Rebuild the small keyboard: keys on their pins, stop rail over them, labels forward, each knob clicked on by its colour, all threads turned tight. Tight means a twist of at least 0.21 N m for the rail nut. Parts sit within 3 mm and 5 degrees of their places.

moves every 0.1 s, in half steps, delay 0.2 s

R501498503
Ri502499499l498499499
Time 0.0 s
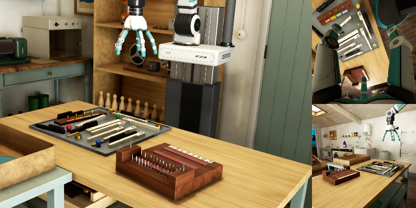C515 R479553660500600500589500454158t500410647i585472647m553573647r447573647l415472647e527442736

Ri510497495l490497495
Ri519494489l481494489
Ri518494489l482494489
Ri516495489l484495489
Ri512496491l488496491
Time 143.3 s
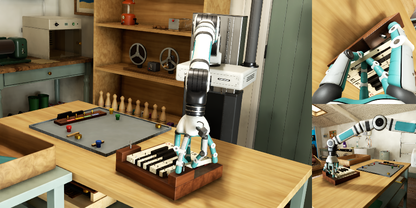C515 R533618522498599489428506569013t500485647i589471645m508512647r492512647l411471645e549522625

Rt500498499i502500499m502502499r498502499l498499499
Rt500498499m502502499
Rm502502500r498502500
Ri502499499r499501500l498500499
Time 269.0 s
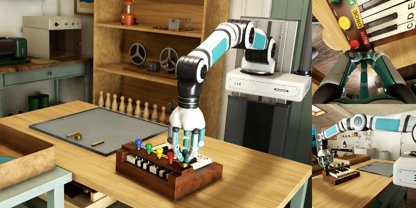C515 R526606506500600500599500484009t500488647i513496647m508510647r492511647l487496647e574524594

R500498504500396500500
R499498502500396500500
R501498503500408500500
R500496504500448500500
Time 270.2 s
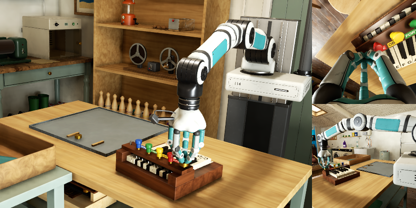C515 R526607506500600500575501566008t500488647i512496647m508510646r493510647l488496647e574524594

R500520504501606498500r499500500
R500520504501606498500
R500520504500606500500t500499500
R500520504500608500500m499501500l501499500
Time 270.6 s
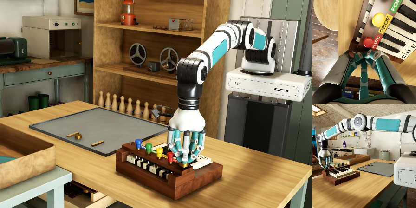C515 R526607506500600499600500495008t500488646i512496646m508510646r493510646l488497647e574525594

R500520504501608498500
R500518504501606498500
R500518504501606498500i499500501
R500518504501606498500t500499501m499501501r499499501
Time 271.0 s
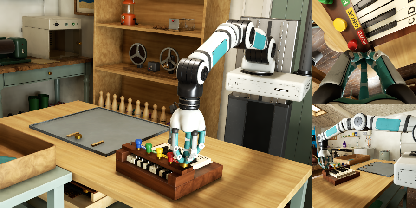C515 R526607506500600499566500425008t500488646i512496646m507510646r493510646l489496646e574524594

R500518504501606498500
R500518504501608498500
R499520506501608498500
R501520507501606498500i501501500
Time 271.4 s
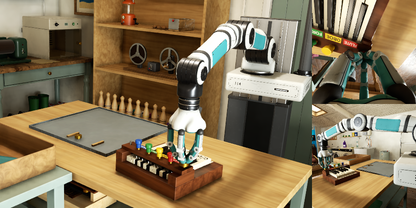C515 R526607505500600499492499400008t500488647i511496647m507510647r493510647l488496647e574525594

R501520507503606499500m500501500r499500500
R501520507503606499500
R501518507500606500500
R502518505500608500500
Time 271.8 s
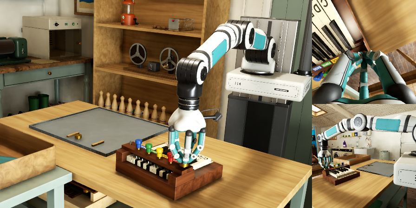C515 R526607506500600500423500436008t500488646i511496646m507510646r493510646l489496646e574525594

R502518505501608498500i501500500
R502518505501606498500l500499501
R502518505501606498500
R502518505501606498500
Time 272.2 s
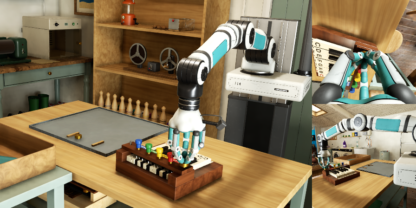C515 R526608506500600500401500510008t500488646i512496646m507510646r493510646l489497646e574525594

R502518505500606500500
R502518505500606500500l499498501
R502518505501608498500
R502518505501608498500r498499501
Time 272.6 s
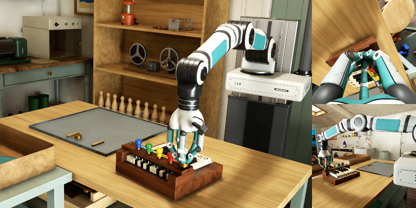C515 R526608506499600500437500578008t500488646i512496646m508510646r493510646l489497646e574525594

R502518505500606500500
R502518505500606500500
R500518504501580498500i499500500
R500518504501536498500
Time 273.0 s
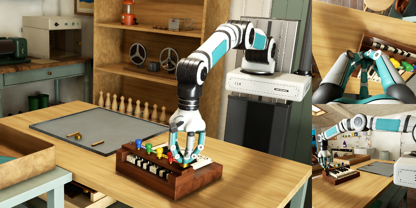C515 R526608506500600499512501599008t500488647i512496646m508510646r493510646l489496646e574524594

hold
hold
R501504503r497500501l498498501
R501490503502494501500
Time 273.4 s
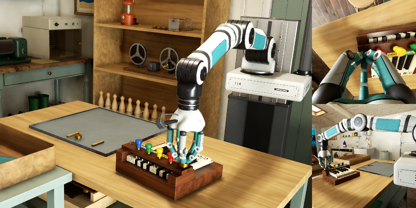C515 R526608506500600499528501596008t500488647i512496646m507510646r493510646l489496647e574525594

R501488503500456500500
R501490503500416500500m500499500r500501500l501500500
R500496504499400502500r502500500l501501500
R500498504500396500500r502500499l501501499
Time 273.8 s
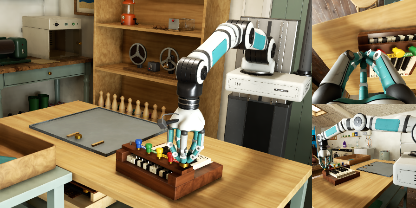C515 R526606506500600500505500600010t500487647i512496647m507511647r491510647l487495647e574524594

R500496504500394500500l501501499
R499498502500396500500
R499498502500396500500
R500500504500394500500
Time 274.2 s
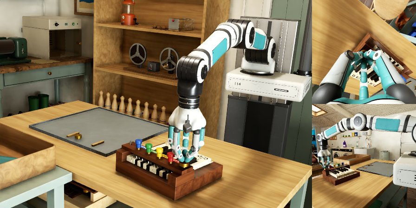C515 R526606506500600500426500567010t500487647i512496647m507510647r492510647l488496647e574523594

R500498504500394500500
R501498503500396500500
R501498503500396500500
R500498504500396500500
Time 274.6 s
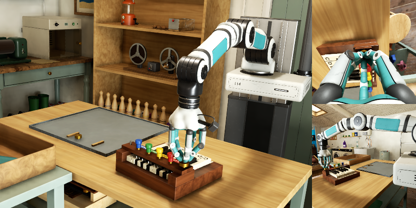C515 R526606506500600500400500503010t500487647i512496647m507510647r492510647l488496647e574523594

R500498504500396500500
R499498502500394500500
R499498502500394500500
R500500504500396500500
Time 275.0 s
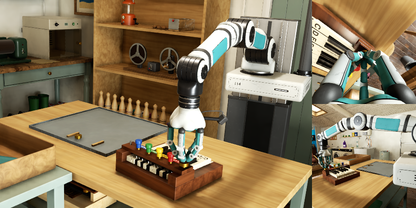C515 R526606506500600500428500431010t500487647i512496647m507510647r492510647l488496647e574523594

R500498504500396500500
R501498503500394500500
R501498503500394500500
R501498503500396500500
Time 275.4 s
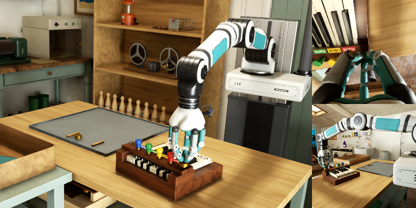C515 R526606506500600500509500400010t500487647i512496647m507510647r492510647l488496647e574523594

R500498504500396500500
R500498504500394500500
R501498503500394500500
R501498503500396500500
